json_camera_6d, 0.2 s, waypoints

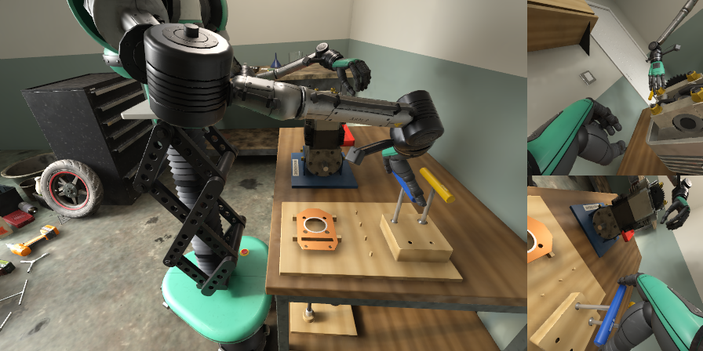R 313 19 551, 48 77 42, 1 -49 87, 96, tips 16 -21 120, 22 116 120, 4 135 117, -15 130 111, -33 115 94. L 313 -292 848, 32 95 -4, -32 15 94, 16, tips 15 -31 124, 21 -62 125, 4 -62 125, -12 -63 122, -28 -65 109. Base. Camera 1242, -6 -86 -51
{"right": {"position": [0.313, 0.019, 0.551], "rotation": [-0.876, 0.415, 0.245, 0.012, -0.489, 0.872], "gripper": 0.096, "thumb": [0.016, -0.021, 0.120], "index": [0.022, 0.116, 0.120], "middle": [0.004, 0.135, 0.117], "ring": [-0.015, 0.130, 0.111], "little": [-0.033, 0.115, 0.094]}, "left": {"position": [0.313, -0.292, 0.848], "rotation": [-0.892, 0.287, -0.348, -0.318, 0.147, 0.937], "gripper": 0.016, "thumb": [0.015, -0.031, 0.124], "index": [0.021, -0.062, 0.125], "middle": [0.004, -0.062, 0.125], "ring": [-0.012, -0.063, 0.122], "little": [-0.028, -0.065, 0.109]}, "base": [0.000, 0.000, 0.000]}

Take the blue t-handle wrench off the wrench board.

{"right": {"position": [0.314, 0.021, 0.552], "rotation": [-0.880, 0.409, 0.242, 0.013, -0.487, 0.873], "gripper": 0.096, "thumb": [0.015, -0.016, 0.122], "index": [0.022, 0.118, 0.119], "middle": [0.004, 0.127, 0.121], "ring": [-0.015, 0.130, 0.111], "little": [-0.034, 0.116, 0.094]}, "left": {"position": [0.313, -0.292, 0.849], "rotation": [-0.892, 0.287, -0.348, -0.318, 0.148, 0.936], "gripper": 0.016, "thumb": [0.015, -0.031, 0.124], "index": [0.021, -0.062, 0.125], "middle": [0.004, -0.062, 0.125], "ring": [-0.012, -0.062, 0.122], "little": [-0.028, -0.064, 0.109]}, "base": [0.000, 0.001, 0.000]}
